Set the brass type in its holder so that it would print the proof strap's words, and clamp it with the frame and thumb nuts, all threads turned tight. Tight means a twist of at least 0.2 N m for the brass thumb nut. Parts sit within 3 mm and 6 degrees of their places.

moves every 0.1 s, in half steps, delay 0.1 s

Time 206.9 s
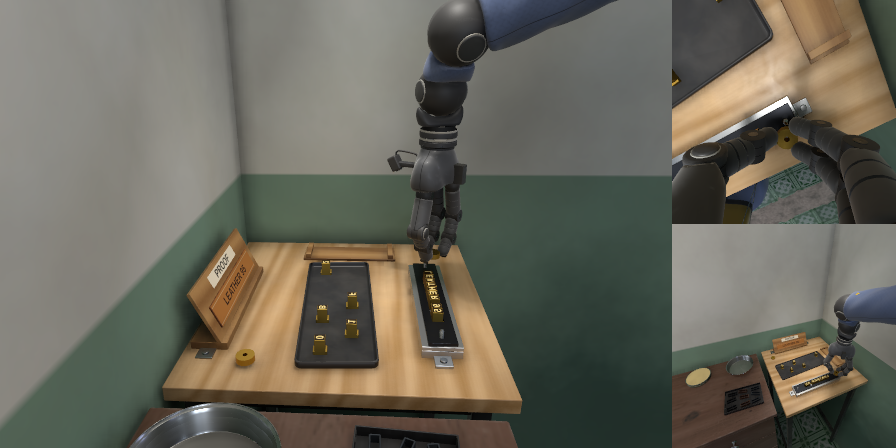C521 R538583440500600500559500581013t500482677i515515678m485520678e639454417

hold
hold
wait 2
R499498497
hold
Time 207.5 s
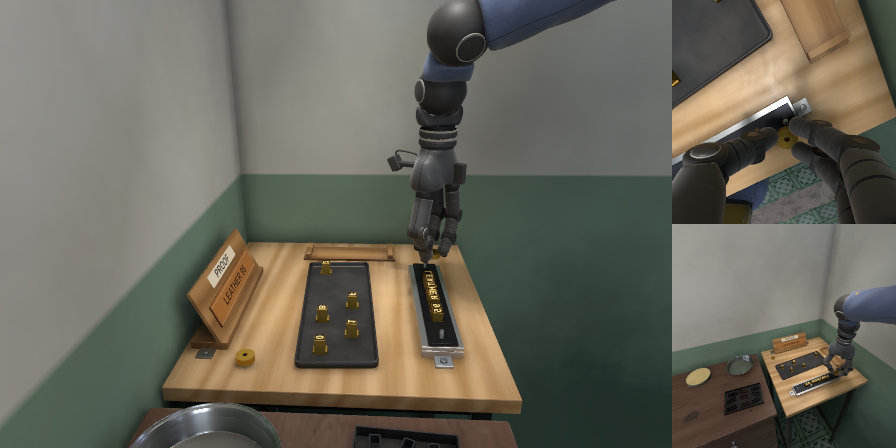C521 R538583440500600500559500581013t500482677i515515678m485520678e639454417

R500496496
hold
hold
R498496499
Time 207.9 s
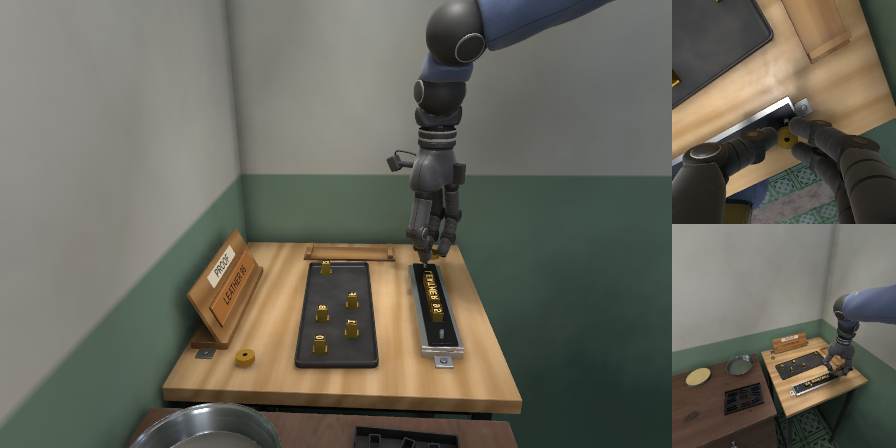C521 R538583440500600500559500581013t500482677i515515678m485520678e639454416

R496496500e496518509
R493498501e497524512
R493502501e495526511
R493502501e491524509
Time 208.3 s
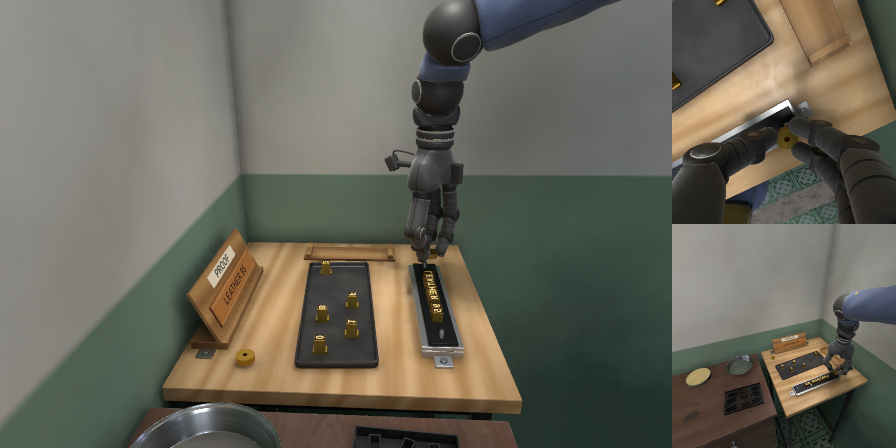C521 R537583440500600500559500581013t500482677i515515678m485520678e638456418

R493500501e493524510
R496502500e495526511
R498506499e497528512
R501504498e499526513
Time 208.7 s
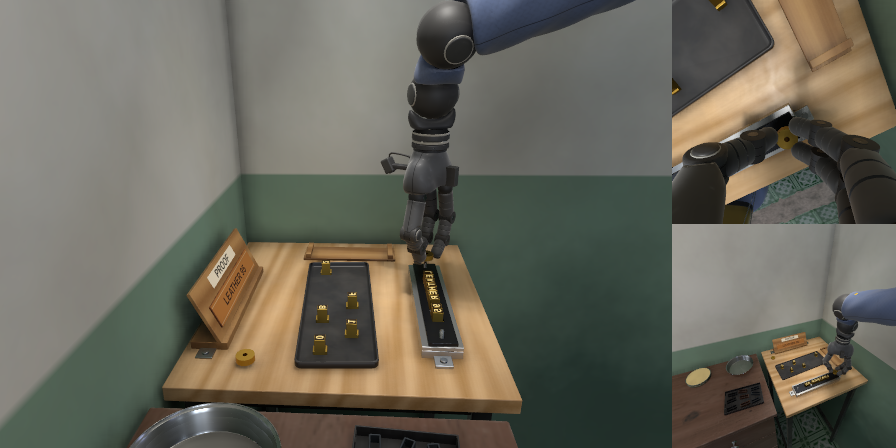C521 R535584441500600500559500581013t500482677i515515678m485520678e638461420

R499504497e501528513
R499506497e499528513
R501506498e500528511
R502504496e500526511
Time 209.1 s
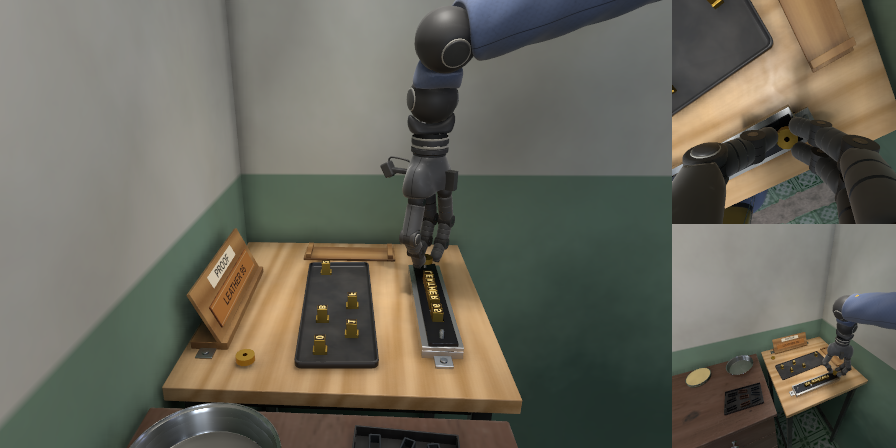C521 R535586441500600500559500581013t500482677i515515678m485520678e639466422

R502502496
hold
hold
R501498498500522500500
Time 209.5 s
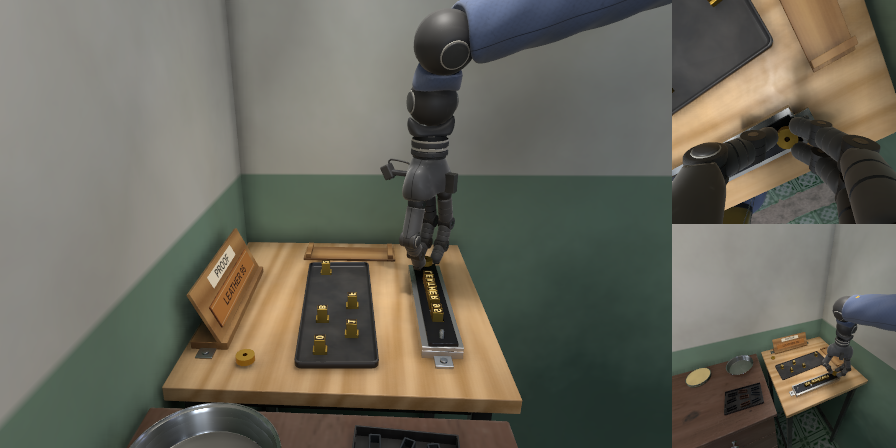C521 R535587441500600500559500581013t500482677i515515678m485520678e639467423

R501498498500548500500t500508497i500494498m500493498
R501498498500562500500
R502498496500570500500m500492497
R502496496500582500500
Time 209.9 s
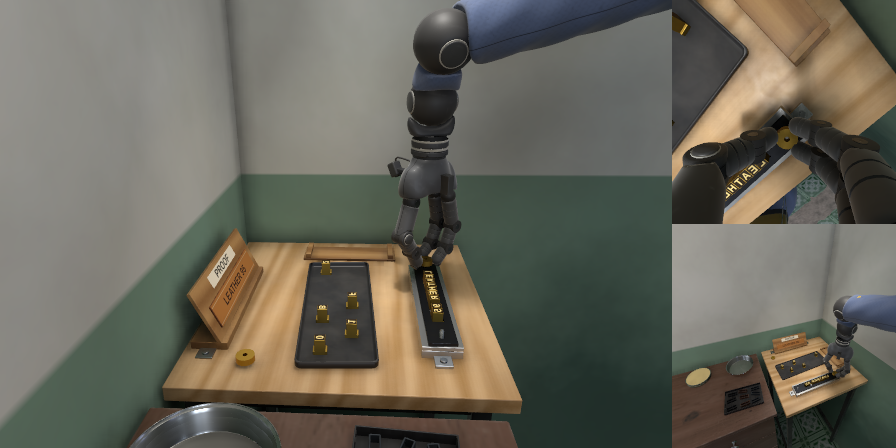C521 R535587441500600500583500555013t500482677i515515678m485520678e640470424

R502498496500592500500e500526509
R502498496500598500500
R502496495500600500500
R502498495500600500500
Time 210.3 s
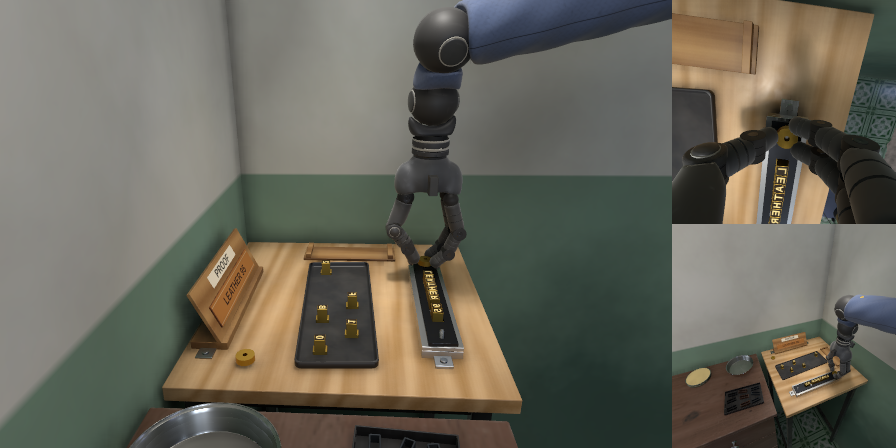C521 R535587442499600500600501490013t500482677i515515678m485519678e641475427

R502498495501598498500e497526507
R501498494500598500500
R501498494498600499500
R500498496498600499500m500494498e499524506
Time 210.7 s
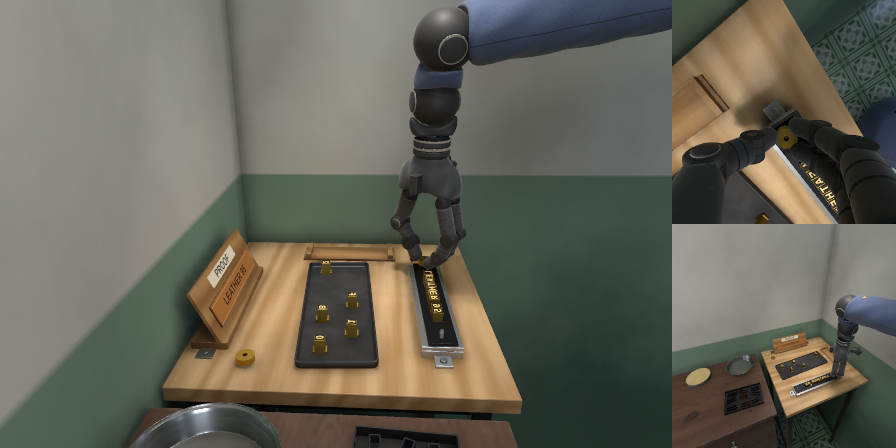C521 R536587442500600500561500420013t500481677i515514678m485518677e643481429

R500498496500598500500
R501496494500598500500
R500498496500600500500e498524505
R498498495500600500500
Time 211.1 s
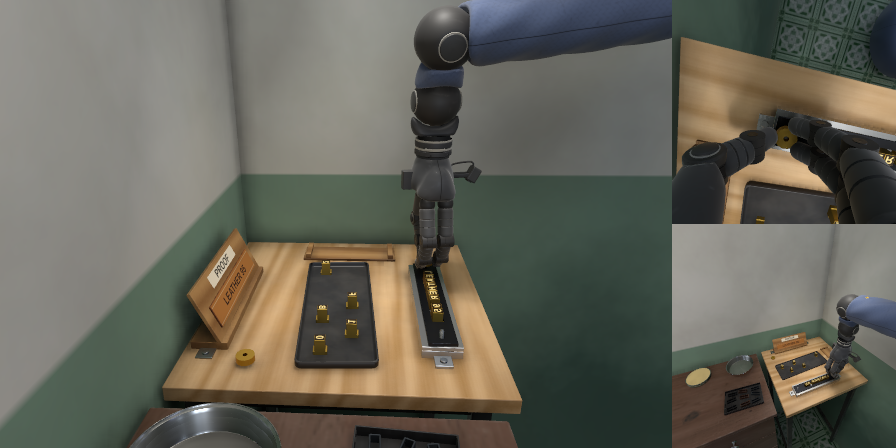C521 R537587442500600500492500400013t500481677i515514678m485518678e644485430

R498496495500598500500
R498498495500596500500e498520504
R498498495499592502500e498498499
R497496497499590502500e499490497
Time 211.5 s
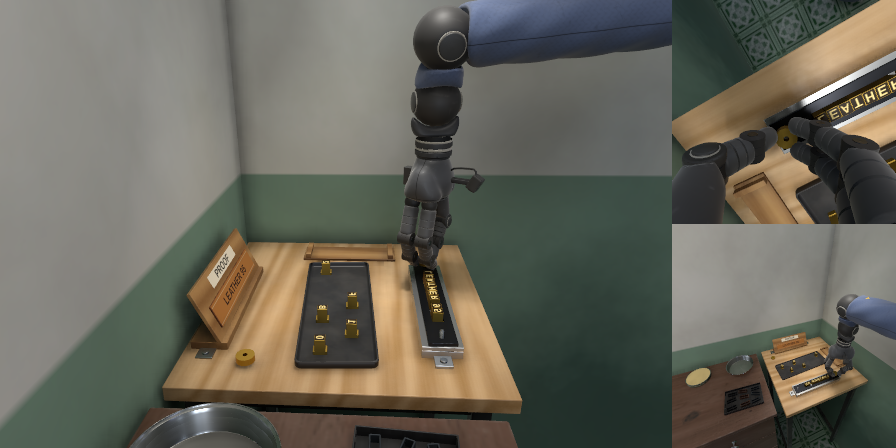C521 R537587442500600500435500424013t500481677i515514678m485518678e644488431

R497496497500592500500
R499498497500596500500e497516503
R499498497500596500500e499510502
R499498497500592500500e499492497
